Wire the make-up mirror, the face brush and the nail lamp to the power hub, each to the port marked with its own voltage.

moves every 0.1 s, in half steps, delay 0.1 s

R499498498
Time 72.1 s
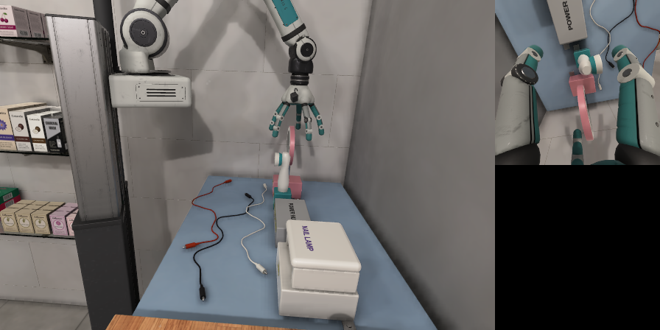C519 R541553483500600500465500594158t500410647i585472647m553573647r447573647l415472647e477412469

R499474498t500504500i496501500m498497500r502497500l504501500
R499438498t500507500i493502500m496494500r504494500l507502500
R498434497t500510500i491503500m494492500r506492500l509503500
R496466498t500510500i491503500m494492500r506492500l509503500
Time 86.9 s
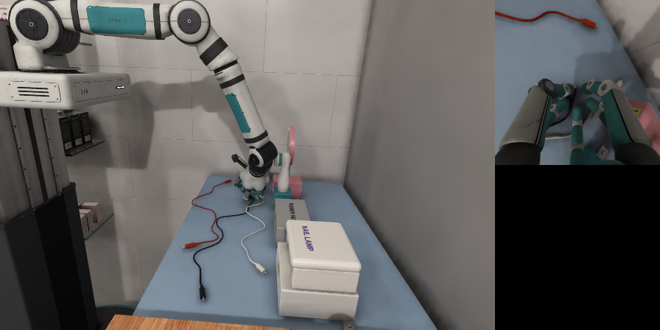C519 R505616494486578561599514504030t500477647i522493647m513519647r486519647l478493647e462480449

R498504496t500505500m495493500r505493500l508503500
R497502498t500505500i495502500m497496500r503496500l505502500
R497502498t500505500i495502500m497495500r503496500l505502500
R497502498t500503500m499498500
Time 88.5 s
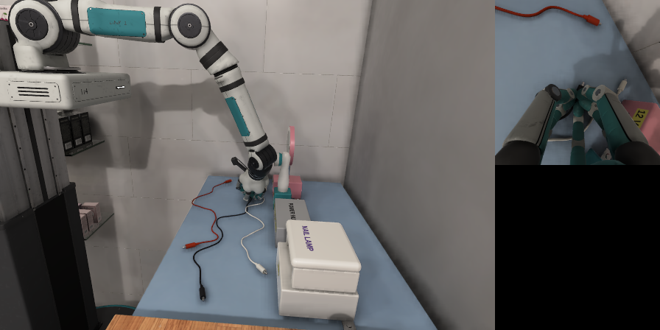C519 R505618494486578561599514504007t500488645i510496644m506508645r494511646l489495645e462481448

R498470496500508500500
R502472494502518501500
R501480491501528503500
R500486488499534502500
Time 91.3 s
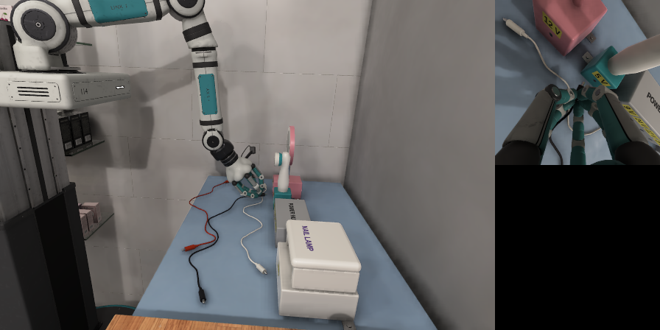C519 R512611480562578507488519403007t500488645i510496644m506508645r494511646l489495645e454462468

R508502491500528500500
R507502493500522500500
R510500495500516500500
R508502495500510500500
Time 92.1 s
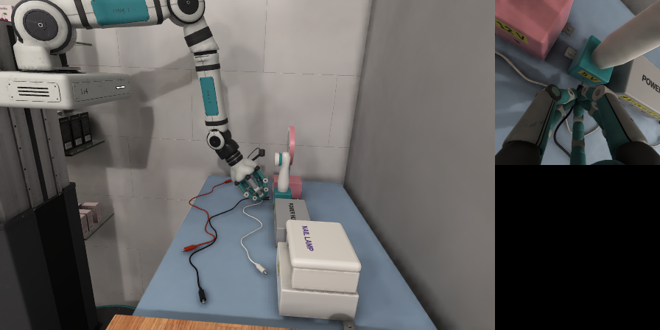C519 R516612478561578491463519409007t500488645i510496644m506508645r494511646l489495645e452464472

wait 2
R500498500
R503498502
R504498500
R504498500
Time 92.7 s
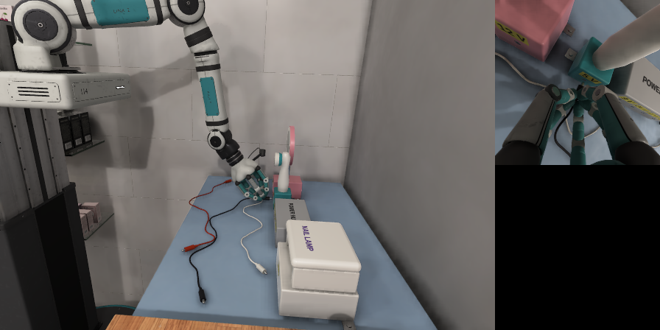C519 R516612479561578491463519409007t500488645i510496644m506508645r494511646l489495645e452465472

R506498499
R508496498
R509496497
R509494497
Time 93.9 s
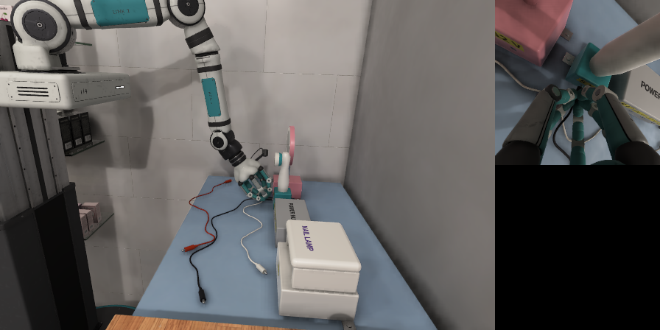C519 R519612478563577491464519409008t500488645i510496644m506508645r493512646l488496646e453466472

R521494497498500482500l508503496
R522494500499500483500
R519494500500500488500
hold
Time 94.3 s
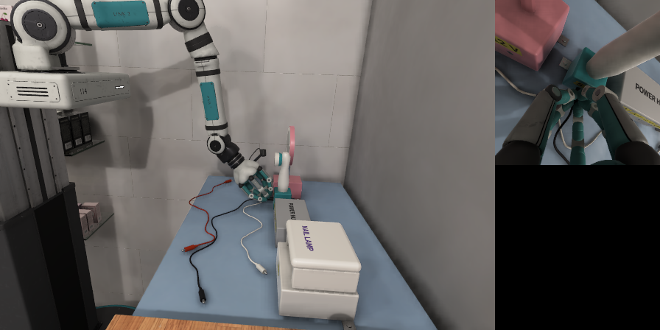C519 R520612478569571491466521408008t500488645i510496644m505508645r492513647l486496647e453468473

hold
hold
R506496499t500500499i499501500m500499500r503494497l507501497
R494500498t500500499
R488502500500502496500t500501500
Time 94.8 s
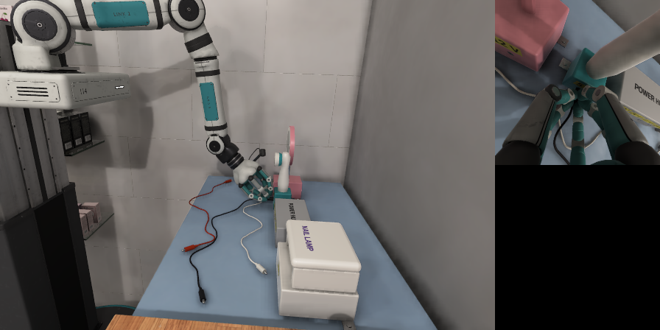C519 R520611478570570491466522408009t500488645i511496645m505508645r492513647l486496647e453469473

R488500500t500501500
R488498500t500499501i501500500m501501500r500497499l502501499
R489494498t500495501i505499501m503505501r497501500l497500500
R491490499t500493501i507498501m505507501r495503500l493499500
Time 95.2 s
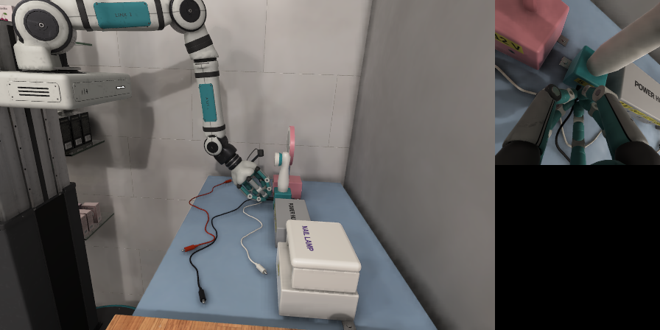C519 R519612478571569490466522409009t500487646i512496645m507509646r494512647l488495646e453469474

R491484499i507498501r495504500l493499501
R488478500m503504501l495499501
R483472501500498500500
R476466508499488502500
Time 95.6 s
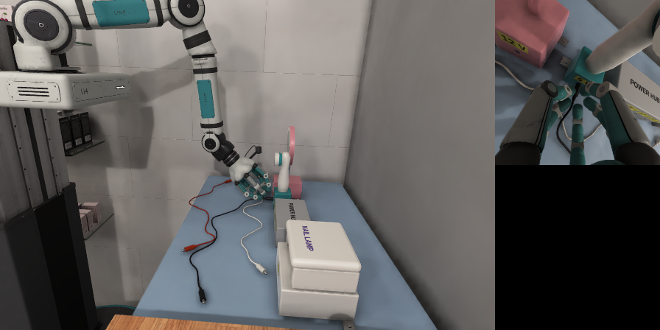C519 R517608478571569490466522409022t500481647i519494646m511515647r489516646l482494647e452466475

R469462518497476505500
R475470524494468506500
R484482528494464506500t500498500i501500500m501502500r499501500l498499500
R493492529496464507500t500495500i504499500m503504500r497504500l495498500
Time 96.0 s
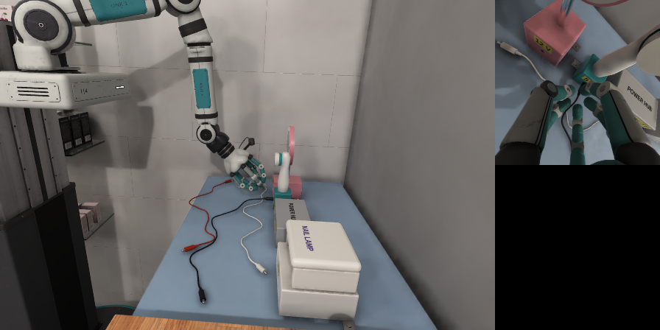C519 R511602483570572501482518403023t500480647i519494647m511516647r488516647l481494647e450458474

R498494529494462506500t500493500i506498500m504506500r496505500l494498500
R499496528494462506500t500495500
R500498529494462506500m502503500
R502500530493462503500
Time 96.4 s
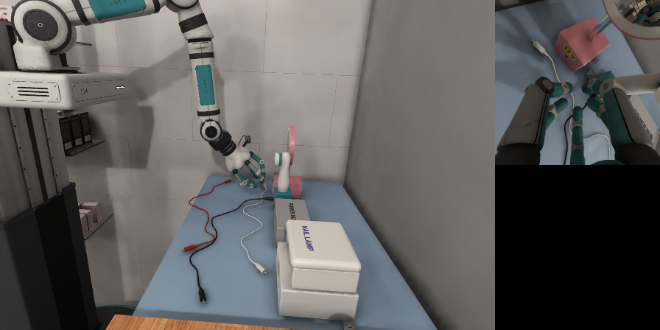C519 R511602490564575516509514401036t500474647i524492646m515521647r485521647l476492647e450455471

R504502531493462503500
R504504531492464505500
R504504531493464503500
R505506532492462502500
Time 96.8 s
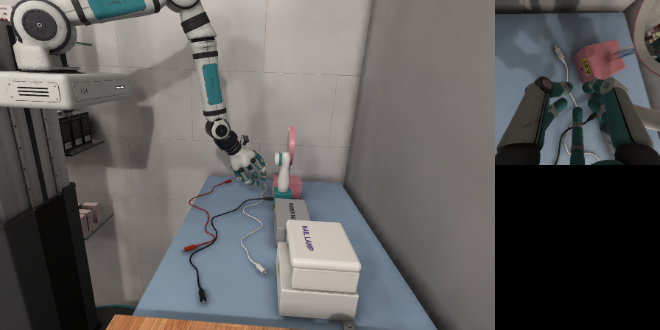C519 R512603498556578528535508407037t500474647i525492647m515522647r484522647l475492647e451456469

R505508532492462502500
R507510533492464502500
R508512531493466500500
R506514528496470500500
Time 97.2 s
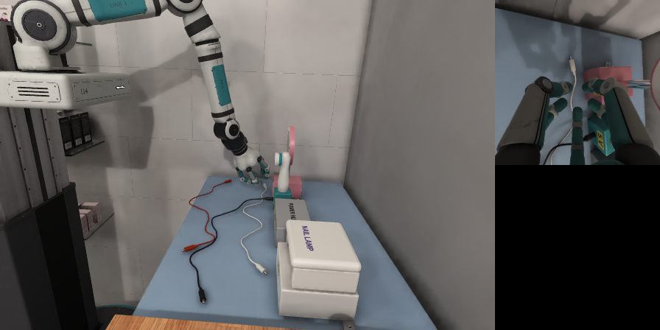C519 R514605505546581537559503419037t500474647i525492647m515522647r484522647l475492647e452458469

R505514522496476500500
R505512515496484500500
R502510511498492499500
R501504506500496500500
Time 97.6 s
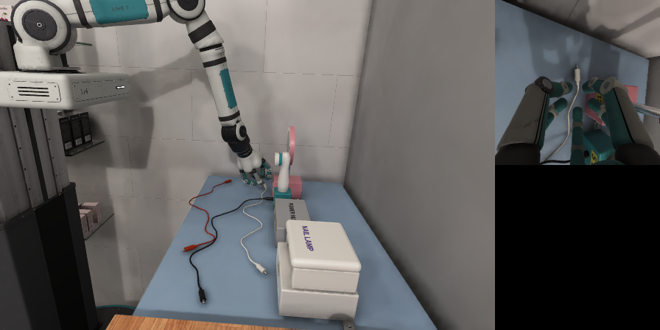C519 R515609510540582541571500429037t500474647i525492647m515522647r484522647l475492647e453463469

hold
R497498498
hold
hold
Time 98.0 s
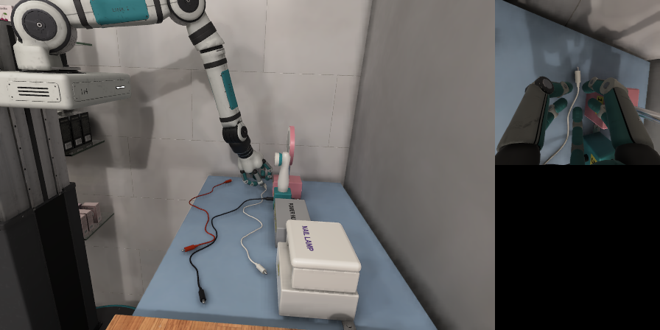C519 R515609511540582541572500430037t500474647i525492647m515522647r484522647l475492647e453464470

hold
R497500515500498500500
R498500532500494500500
R503502543500486500500
R511502543501480498500
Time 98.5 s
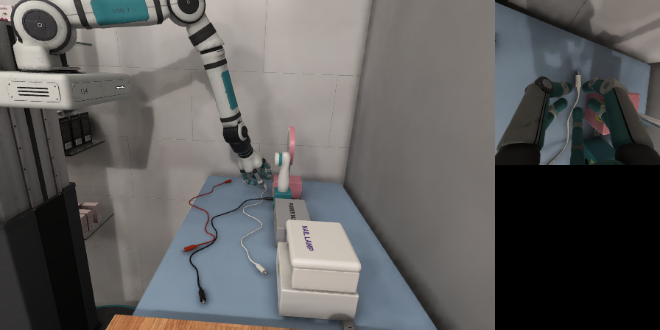C519 R515610514539582542573500432037t500474647i525492647m515522647r484522647l475492647e453465471

R517506537503476499500
R520512532502474501500
R519518522500478500500
R515522514500486500500
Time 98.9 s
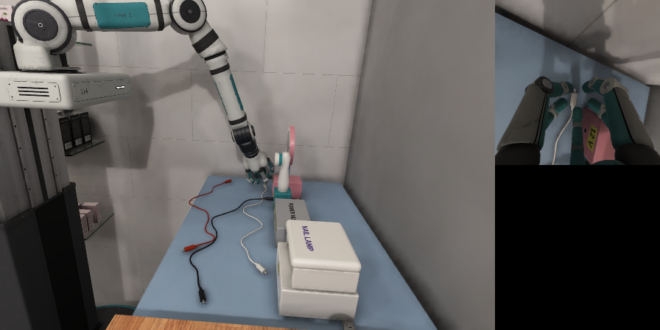C519 R519612523531582548583501445037t500474647i525492647m515522647r484522647l475492647e454471473

R507518507
R502510501t500502500i498501500m499498500r501499500l502501500
Rt500505500i495502500m497496500r503496500l505502500
R498500496m497496500l505502500
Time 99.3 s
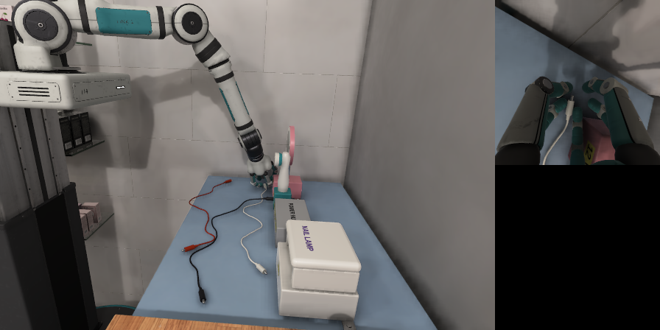C519 R521616525528582550587501450036t500474647i525492647m515521647r484521647l475492647e455477473

R497500493t500505500i495501500m497496500r503496500l505502500
R496502495t500501500i498500499m499498499r501498499l503501499
R489500495503504499500t500503499i495501498m497496498r503496498l505502498
R479498496504506500500r502496498
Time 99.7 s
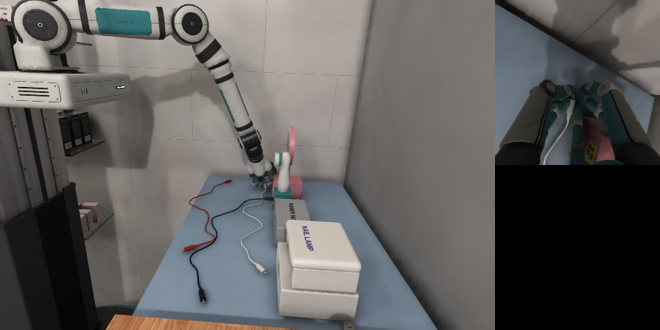C519 R521617525528582550586501450026t500480647i520493647m512517647r488518647l481494647e455477472

R473496494507510504500t500503499i496502499m497496499l504502498
R472496496509512508500i498501499
R473498494511512512500r501496499l503502499
R474500495512510515500i499500500
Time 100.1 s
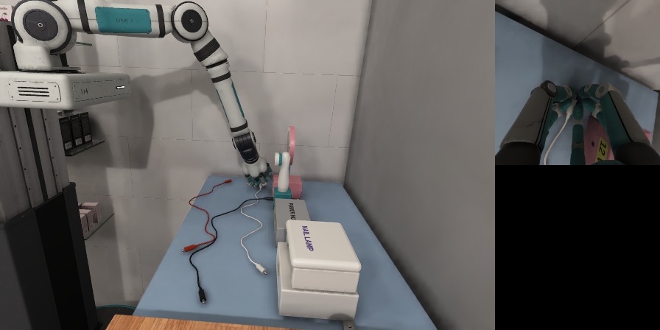C519 R516616524529580552583506444020t500482645i516495645m509513645r490516646l484493645e455475473

R475500494511510512500t500501500
R477500495509510508500t500499501i503499502m502503501r498500501l497501501
R481500497506506506500m502503502r497500502
R487498499503504502500t500496501i505499502m503504502r496501502l494501501
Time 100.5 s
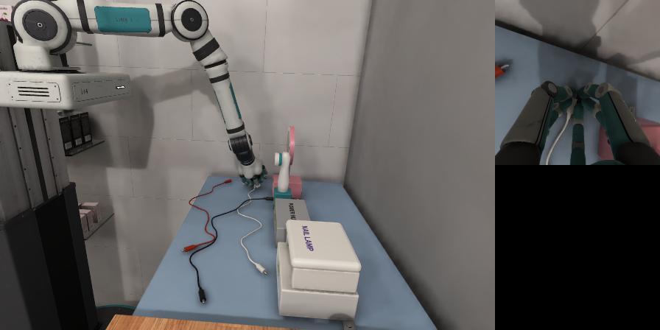C519 R511617523527578556577517439018t500483646i515495645m509513645r491516646l484493646e455475471

R491498499t500493501i506498501m504506501r493504502l491500501
R494496498t500493500i507498500m504506500r491506501l489499500
R497494501r491507501l493499500
R499490502i503499500r493506500l497499500
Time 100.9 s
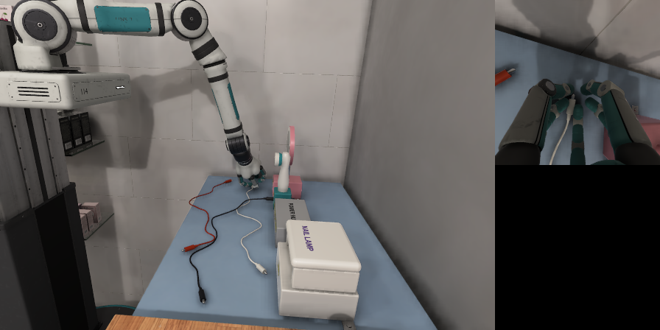C519 R510617523527578557576519438030t500476647i522493647m513519647r487519647l477493647e455474472

R500480500m501501500r497503499
R499470494t500502500i499500500m499498500r501499499l501499500
R489466465502490501500t500505500i496501500m497496500r504497500l505501500
R480468435502480501500l505501500
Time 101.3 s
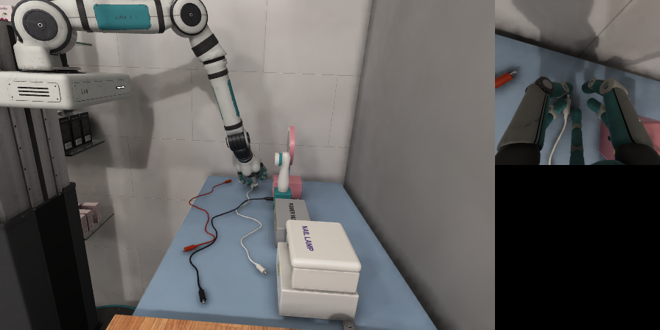C519 R510613524527578557576519438037t500475646i524492646m515521647r481523646l474492647e454471472

R478478427500478500500t500504500i496501500m498497500r504497500l505501500
R481490438500482500500i497501500r504496500l504501500
R486502460500488500500t500501500i499500500r501499500l501500500
R491508480500492500500t500503499i495502498m497495498r503496498l505502498
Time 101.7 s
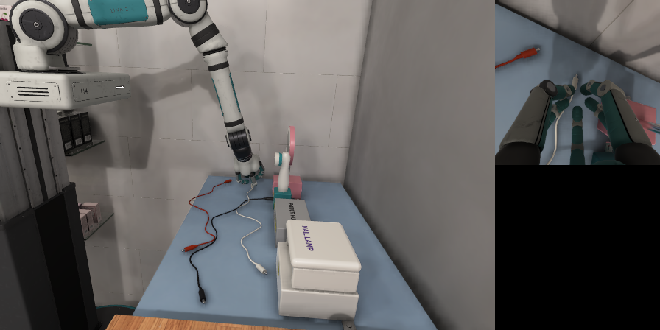C519 R506609510519578560584519449027t500480646i520493647m512517647r486519647l479493647e457466462

R495506492t500500501i499500500m500499500r502498500l501500500
Rt500499500r501498500l501500500
Rm501502501
hold
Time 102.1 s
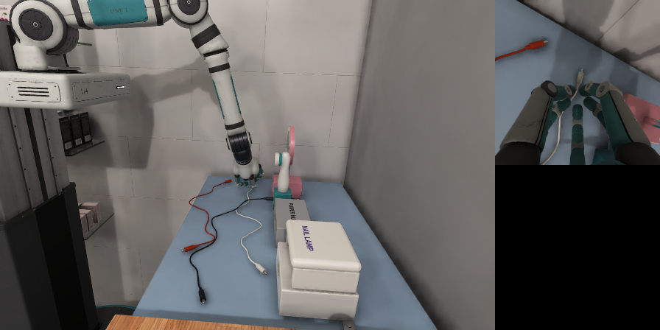C519 R505610508516578560585519452024t500480646i518494646m512515646r488516646l481494646e457467460

hold
R502502516500494500500i501500500
R504504534500488500500
R508508543500478500500
R512512541501472498500
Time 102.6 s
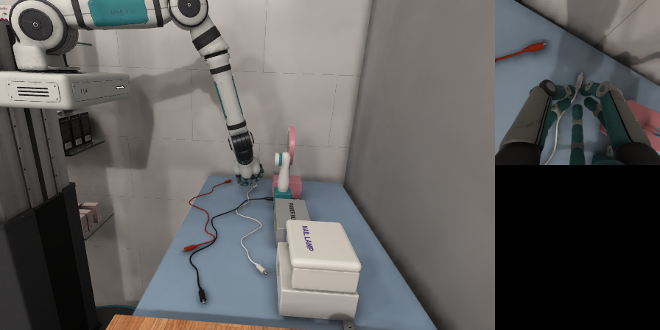C519 R506611511514578561587520455024t500480646i519494646m512516647r488516646l481494646e457469462

R510520528500474500500
R506524516500482500500
R501520506500490500500
R499512502t500501500i499501500m499498500r501499500l501501500
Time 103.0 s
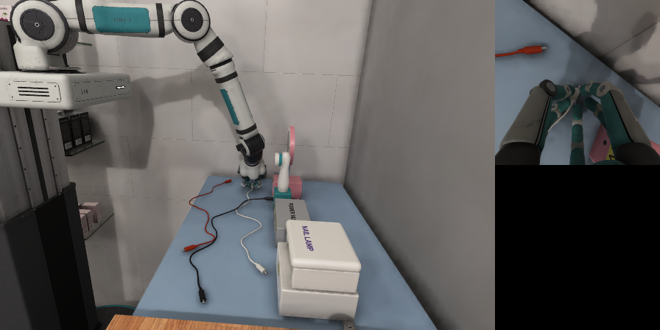C519 R508615518503578562594519471024t500480646i519494646m512516647r488516646l481494646e458477464

R498506499t500504500i496502500m497496500r503496500l504502500
R498502499
R498504499t500504500i495501500m497496500r503496500l504501500
R498504499t500504500i495501500m498497500r502496500l499500500
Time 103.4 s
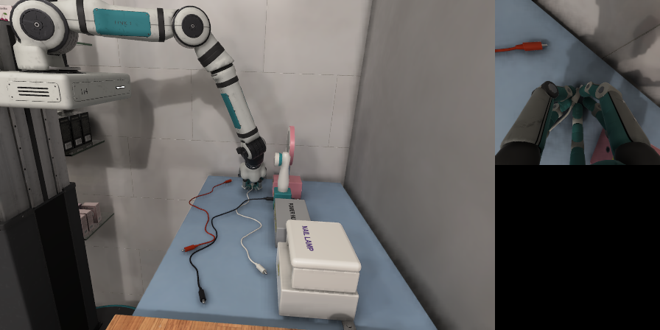C519 R508618519502578562594519473018t500483646i517495647m510513647r490514647l484495647e458480464

R497504498t500501500i498500499m498498499r500498499l501501499
R497504498t500503498i495502496m496495496r502495496l505503497
Ri495502496m496495496r502494496l506504497
Rt500504498i495502497m496494496r503494497l506504497
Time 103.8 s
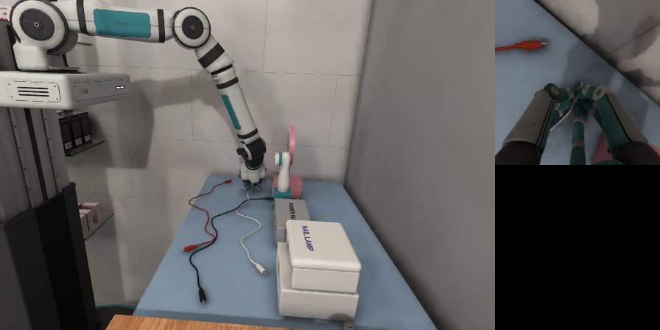C519 R508618519502578562594519473011t500486646i512496645m507510646r493512645l487494645e458481464

Rt500501500i499501500m498498499r500497500l502503500
hold
hold
R498496499r500497499l502503499
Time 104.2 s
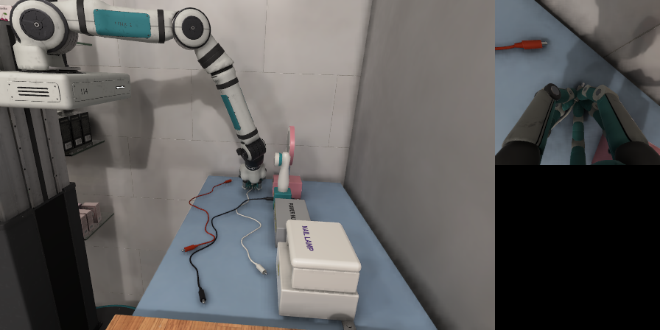C519 R508619519502578562594519473009t500487646i511496645m507509645r494511645l489494645e458481464

R498490499
R498482499i498501499
R497472498
R498470496503506499500
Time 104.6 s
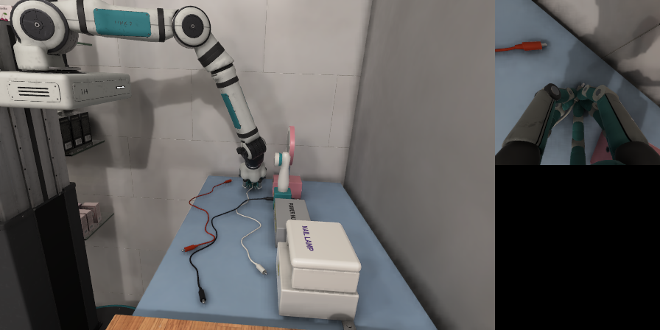C519 R508617519502578562594519473009t500486646i511496645m507509646r494511646l488494646e458479464

R500472496503516499500
R502478494500526500500
R500484493500534500500
R499490490500538500500
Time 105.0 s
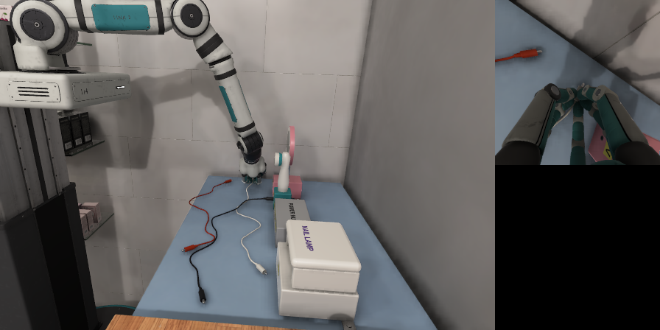C519 R509612518509578562591520463009t500486646i511496645m507509646r494511646l488494646e457473464

R500494488500538500500
R501494491501538498500
R499496490501538498500
R501494491500538500500
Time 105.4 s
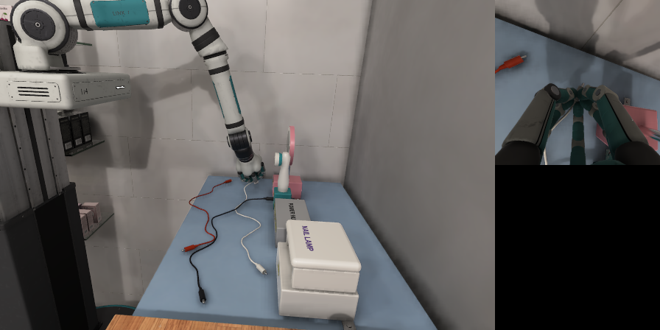C519 R509611516526577558577520439009t500486646i511496645m507509646r494511646l488494646e456468466

R502496489500540500500
R501498491501540498500
R501498491501538498500
R503496492501538498500
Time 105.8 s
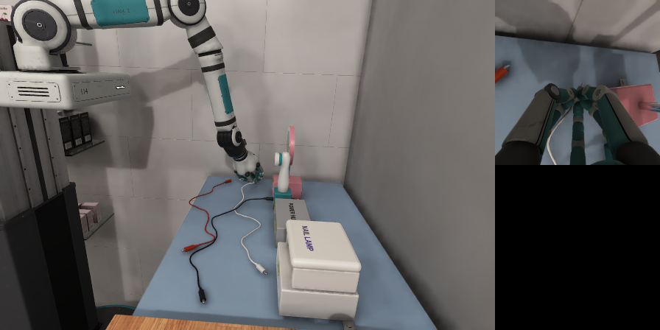C519 R510610514541577548557520420009t500486646i511496645m507509646r494511646l488494646e453466471

R504496491501540498500
R503498492500540500500
R503500492500538500500
R503500492499538497500
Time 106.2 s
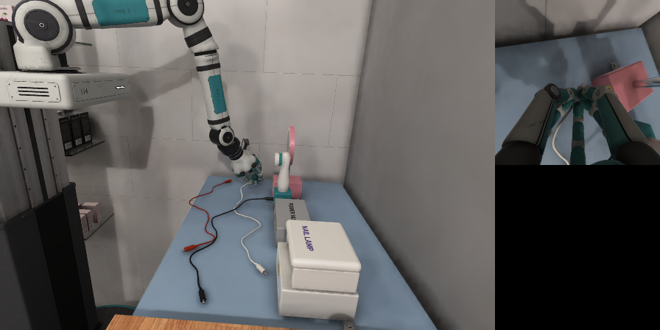C519 R512610512553577535532520408009t500486646i511496645m507509646r494511646l488494646e451465476

R504500491499540497500
R505498492500540500500
R505500492500540500500
R507502490499538497500
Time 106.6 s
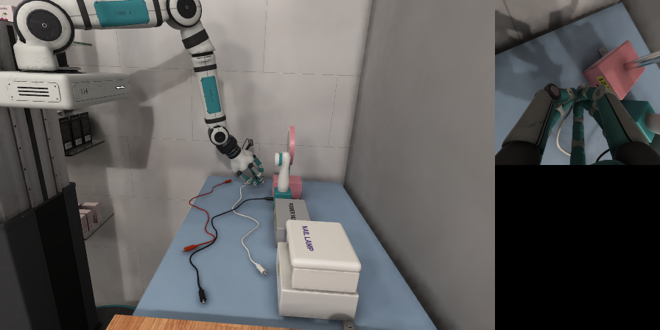C519 R513611511561577519505520402009t500486646i511496645m507509646r494511646l488494646e448466482

R507502490499534497500
R507502490500530500500
R507500493500524500500
R508500495500518500500
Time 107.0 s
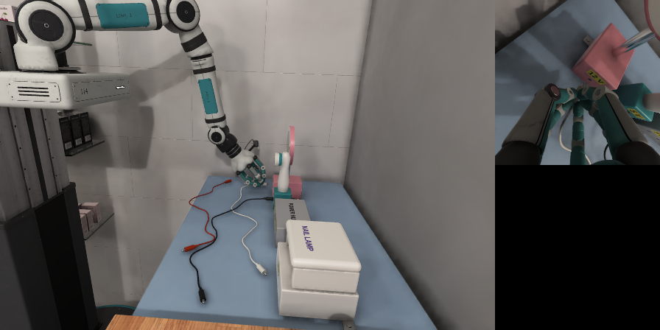C519 R515612509565576503481520404009t500486646i511496645m507509646r494511646l488494646e445468487

R507500497500510500500
R505502496500506500500
R502500497
hold
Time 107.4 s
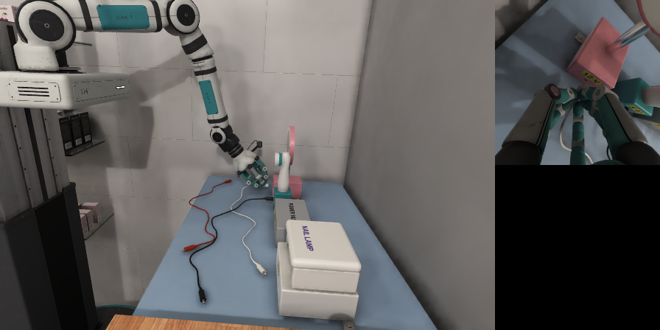C519 R517612508565576497472520406009t500486646i511496645m507509646r494511646l488494646e445470488

hold
hold
R499496497
R504496498
R504496498
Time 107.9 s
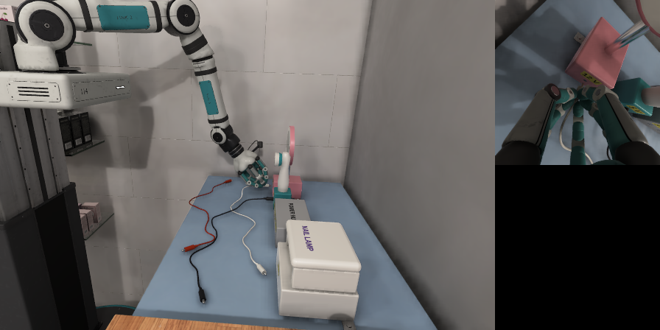C519 R517612508565576497472520406009t500486646i511496645m507509646r494511646l488494646e445470488

R504498498
R507498497
R509496497
R509494497
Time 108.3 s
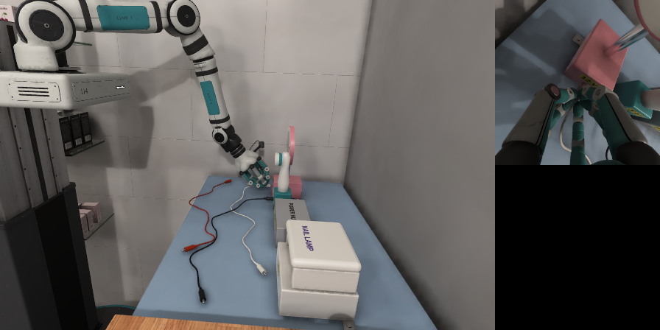C519 R519612508565576497472520406009t500486646i511496645m507509646r494511646l488494646e446470487

R508494498r501496498
hold
Rt500504498i495502498m496495497r504493496l506504496
hold
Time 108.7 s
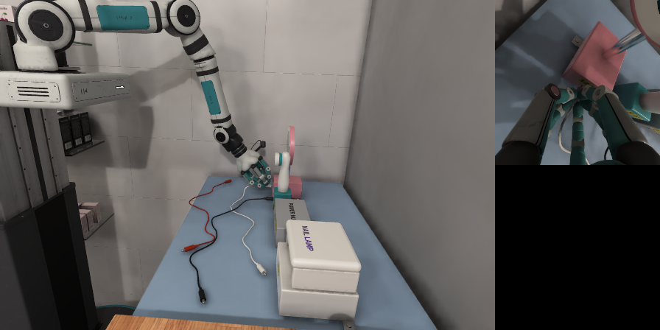C519 R520612508564576497472520406009t500487646i511496645m506509645r493512646l487494646e446470487

Rt500501500i499501500m499498499r502496498l503503498
R504498498
R507498497500500496500m499498499
R512496496500500493500t500501499
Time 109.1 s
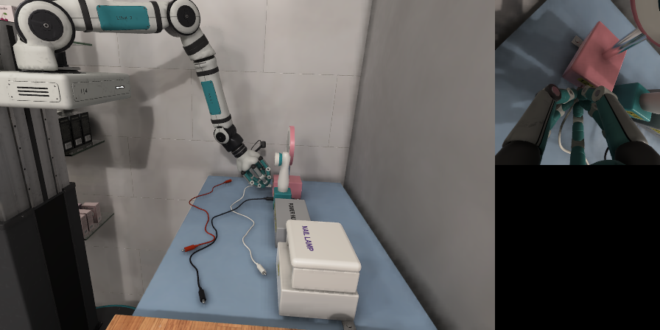C519 R520612508564576497472520406009t500487646i510496645m506509645r493512646l487495646e446470487

R516494498499500490500
R518494498500500488500
R520492499501500487500t500503498i496502497m497495497r505492496l508503496
R521492497500500486500
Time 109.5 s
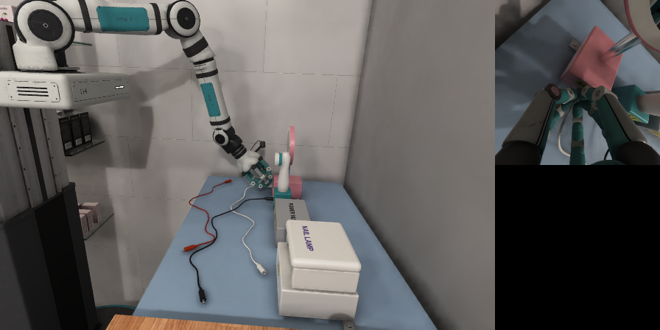C519 R522612508569573497473521406010t500487645i510496645m506509645r491513647l485495646e446472487

Rt500501500i499501500m499498499r503495498l506502498
R517494499r504495497
hold
Ri499500499l507502497
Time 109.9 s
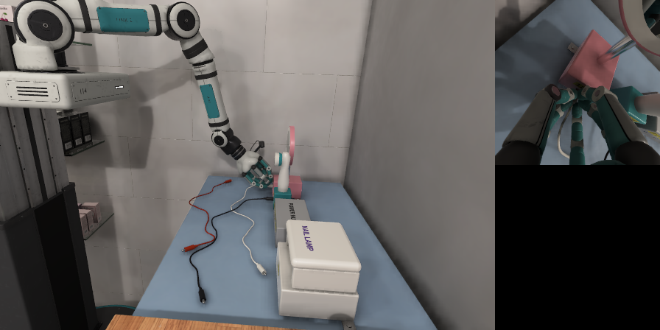C519 R522611508571570496474522406010t500487646i510496645m504509645r489513647l484495647e446473487

R516496498t500503498i496501497m499495497r507492495l510503495
R504498498
R494502498t500500499i499501499m501498499r505495497l507502497
R488502500m501499500
R487500499
R489498498t500499501i501500500m502501501r501498499l501502499
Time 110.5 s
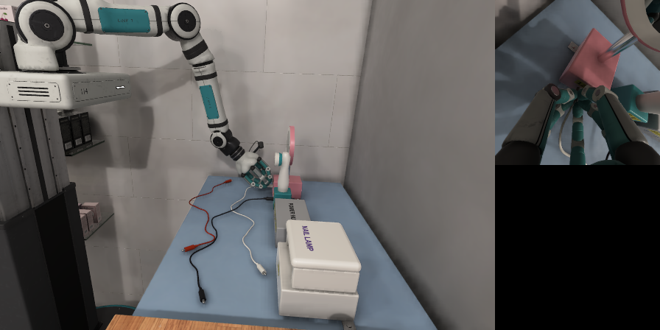C519 R521612508572569496474522406008t500487645i511496645m505508644r492512646l487494646e446473488

R489494498t500496501i505499501m504505501r498501500l497501500
R491488499t500494502i507498502m506508502r496504501l494500501
R491484499t500494501i506498501l494500500
R489478498
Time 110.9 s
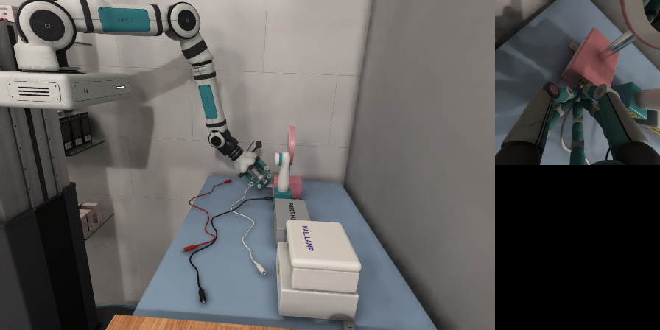C519 R520611508573569496474522406015t500484646i515495646m508512646r491513646l485494646e445472489

R479472499500498500500r498502500l498500500
R455460504500490500500
R431458508501482503500
R421464511500474504500
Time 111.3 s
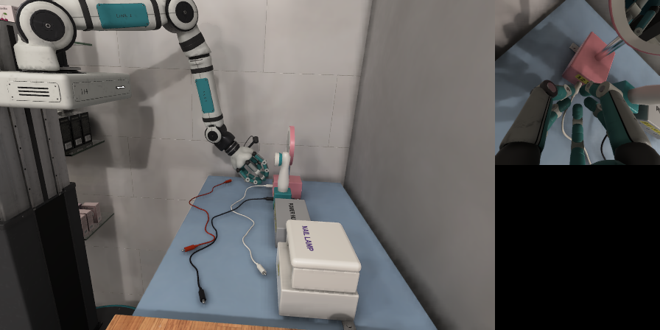C519 R515606508572569499477522405023t500480647i518494646m512516647r489516647l481494646e443466489

R422478514500466504500
R428490516498462506500
R434498514500462507500
R440502516498462506500
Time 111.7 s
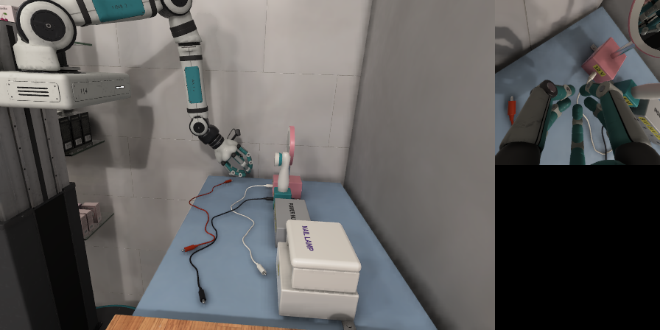C519 R498601512568571515499521402024t500480647i519494646m512516647r488516647l481494646e439456490

R441506517498462506500
R445508519498462506500
R446512517498462506500
R449516517497464505500
